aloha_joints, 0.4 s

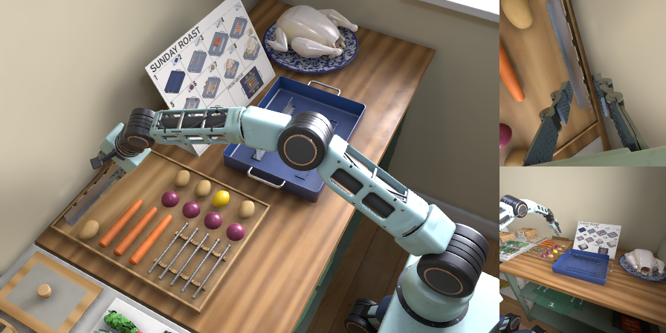R joints 5 60 25 50 -36 42 -67, 851 62 119, 56 -1 -83, 83 -1 56, 37. Torso joints 352. Base. Camera 130 609 1148, 31 -55 -78, -87 -49 0
[0.080, 1.050, 0.435, 0.868, -0.625, 0.726, -1.165, 0.27, 0.352, 0.000, 0.000, 0.000]

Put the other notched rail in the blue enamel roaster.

[0.027, 1.113, 0.408, 0.801, -0.643, 0.698, -1.130, 0.27, 0.352, 0.000, 0.000, 0.000]
